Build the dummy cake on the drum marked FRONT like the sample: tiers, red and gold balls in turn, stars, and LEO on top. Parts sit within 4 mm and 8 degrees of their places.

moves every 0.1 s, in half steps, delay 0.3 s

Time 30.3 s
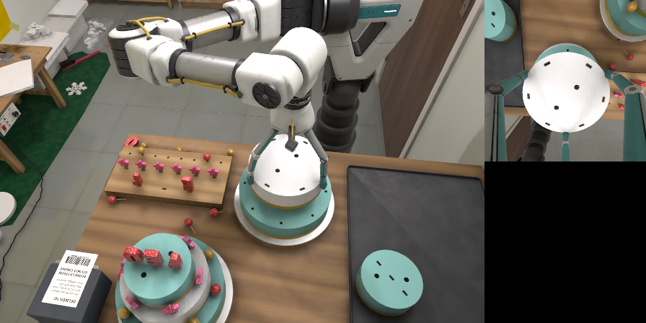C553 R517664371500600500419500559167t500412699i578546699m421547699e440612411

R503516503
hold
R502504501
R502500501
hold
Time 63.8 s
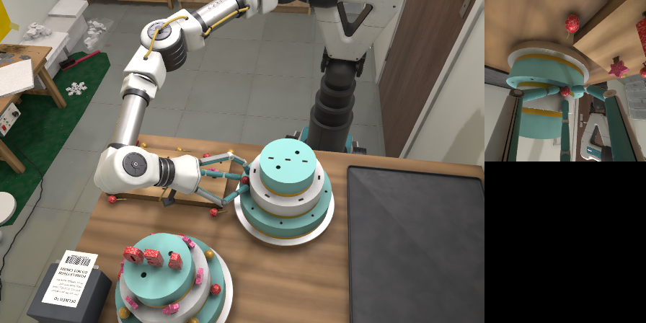C553 R491681375573560532483471594029t500479699i518510700m482511699e446631442

R480478492m499500500
R464468490496498504500m501500500
R454464504486494514500
R452468528476490526500m501500500
R460478562462482540500
R467490588454476552500
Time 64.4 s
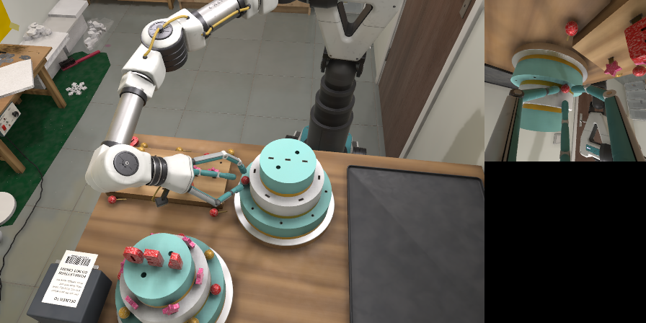C553 R488678374573560532483471594030t500479699i518510700m481511700e447630440

R481498608448470562500
R497504620446464568500
R517510626447460574500
R541522628451454582500e467466612
R559538622455452586500
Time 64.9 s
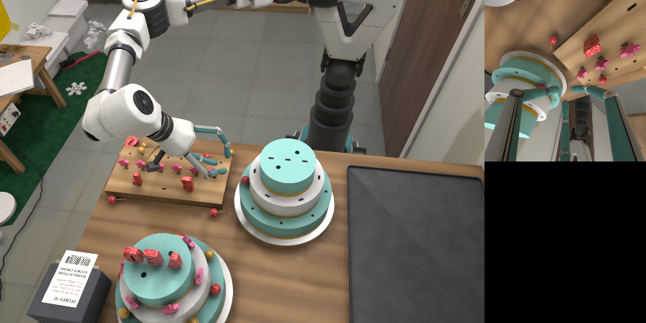C553 R478677385549584521476490597029t500479699i518510700m482511700e435619459

R569558613461452586500
R561568592469458576500
R540570560480470554500
R518558530488484532500
R506538512
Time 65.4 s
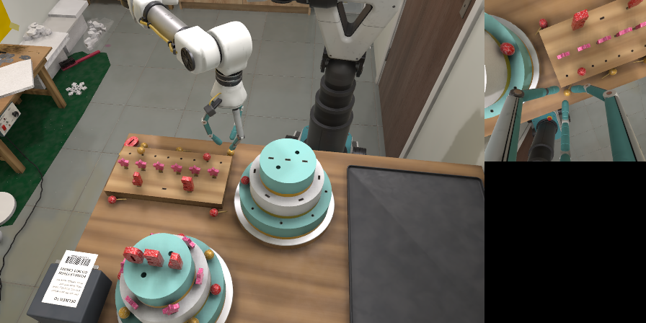C553 R482686410486599492446499584029t500479699i518510700m482511700e429612478

R502518506
hold
hold
hold
hold
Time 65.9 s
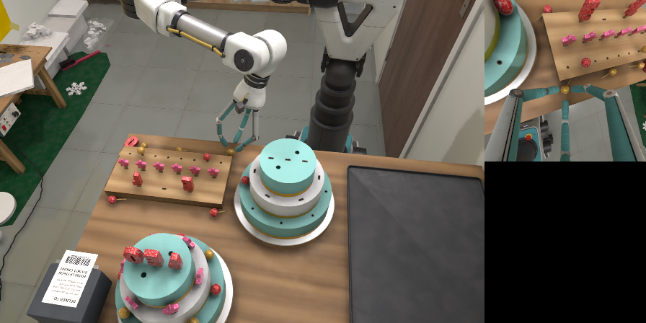C553 R484695415469593483439494579029t500479699i518510700m482511700e431613471

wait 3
R500508500
R496518498
R494526496
R494526496
R494522496
R496516498
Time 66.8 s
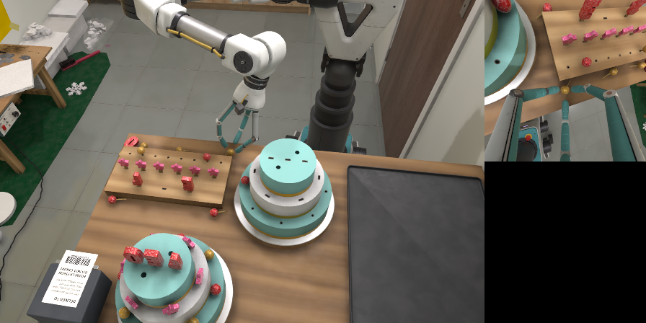C553 R484696415469593483439494579029t500479699i518510700m482511700e431614471

R498510500
hold
hold
hold
Rt500502500i497498500m503498500
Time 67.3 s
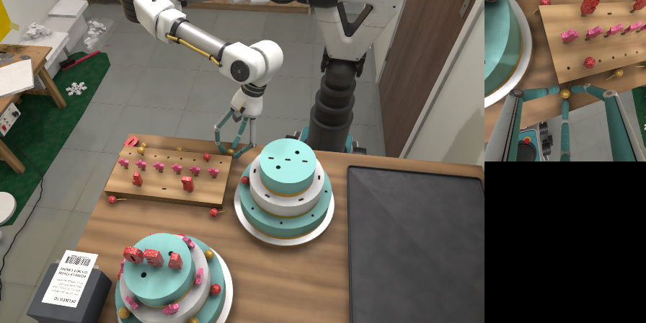C553 R482701414469593483439494579029t500479699i518510700m482511700e431616471

Rt500508500i492496500m508495500
Rt500511500i490495500m510494500
Rt500503499i495497498m505497498
Rt500505497i490494495m509494495
Rt500507496i488492494m512493494
R502496500i489494496m511494496
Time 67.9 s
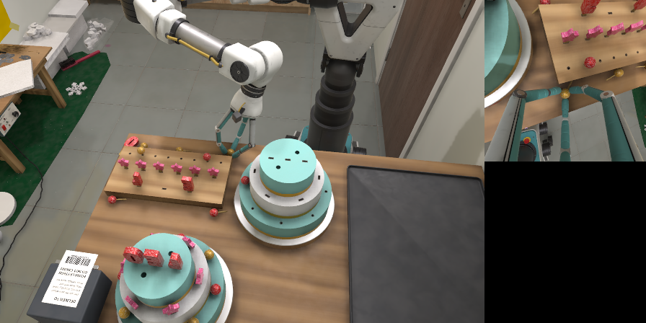C553 R482701414469593483439494579018t500484700i514508700m487508700e431616471

R502490500t500508498m511495496e498492508
R502480500
R504462502498502498500
R504444502494508490500
R504428498484526470500
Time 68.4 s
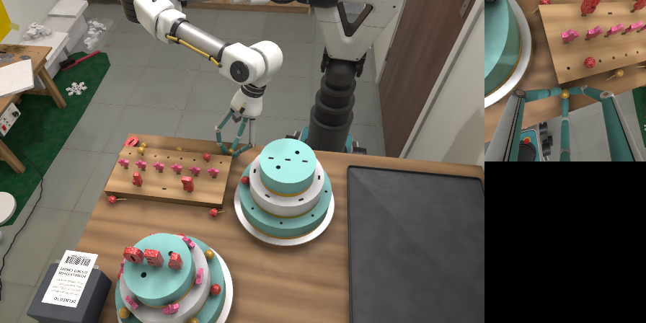C553 R482701414469593483439494579015t500485698i512507699m488507699e431616471

R504422494474544448500
R504420488470558432500
R506420484471562424500
R510422478477564420500
R514426474483564416500
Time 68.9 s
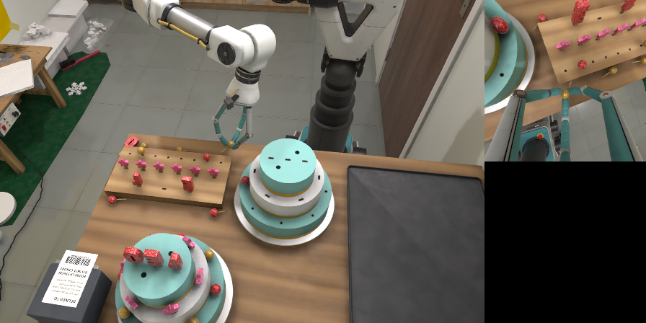C553 R483690413479596479449507585014t500486698i511507699m489507698e428614482

R520434468489562414500
R526444462495560412500
R532456454501558410500i491494496m508494497
R536470448505554410500
R538490448509546418500
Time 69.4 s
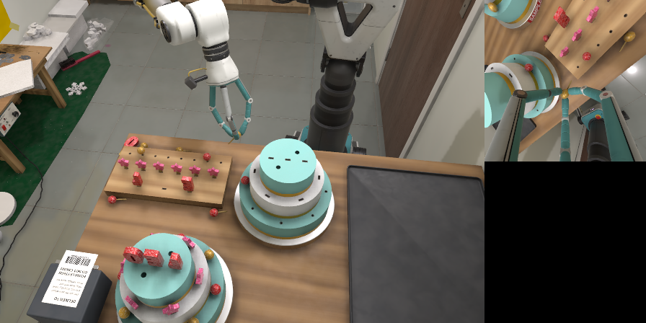C553 R488675408521591464504536593013t500486698i511507699m489507698e427618508

R536510452508536432500
R534526460506522456500
R528534468
R520526482500504492500
hold
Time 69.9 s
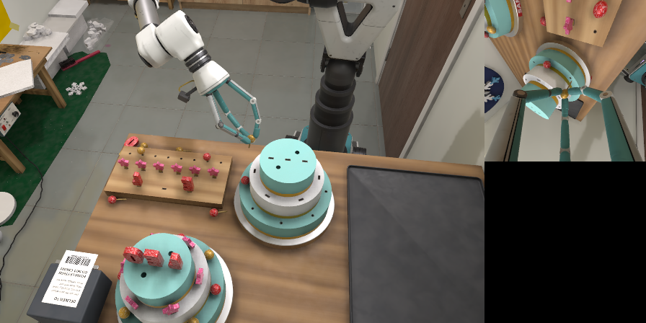C553 R497669397555569453553514584013t500486698i510506698m489506698e427621514

Ri493494497
hold
hold
hold
hold
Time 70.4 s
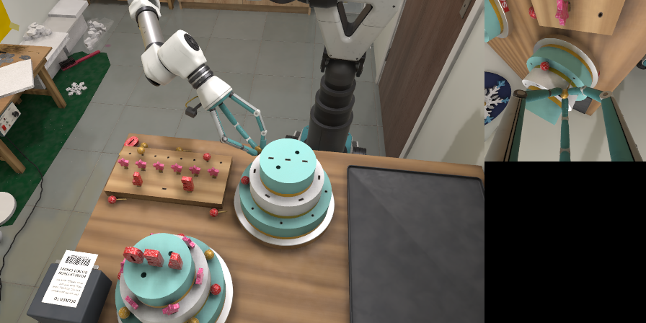C553 R501674393559564451558507581013t500486698i511506698m489506698e427623511

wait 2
R504498500
R504502502
R504504502
R504506502
R504506502
R504506502
R504506502
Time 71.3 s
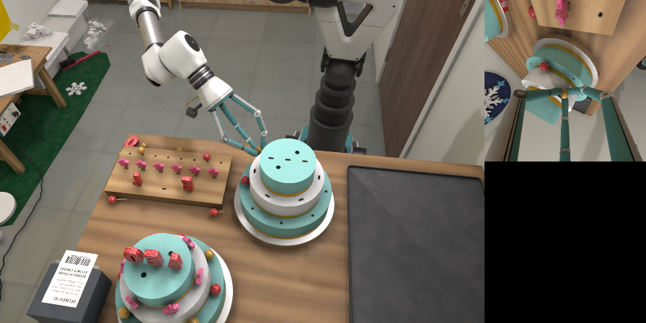C553 R501674393559564451558508581013t500486698i511506698m489506698e427623511

R504506502
R506504502
R508502502
R510500502
R508500498
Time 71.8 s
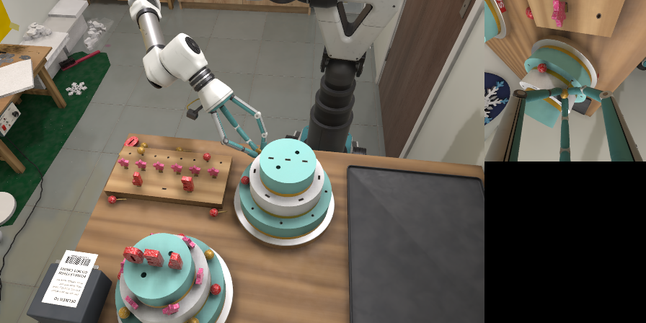C553 R501676393559564451558508581013t500486698i511506698m489506698e427623511

R506500496
R500500496
R500502498
R500502504498500498500
R502504506496500498500
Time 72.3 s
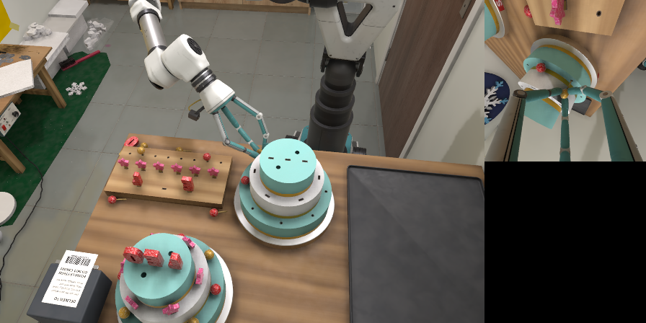C553 R502676392559564451558508581013t500486698i511506698m489506698e427623510

R502506506
R502504504496500498500
R502504502
R502504502496500500500
R502504502
